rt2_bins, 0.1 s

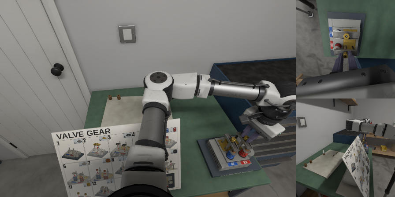R 489 -438 158, 1 0 -100, 96 27 1, 16. Base. Camera 251 -11 657, 71 -10 -70, -13 -99 0

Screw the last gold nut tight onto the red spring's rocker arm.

0 128 128 128 128 128 128 190 128 128 128
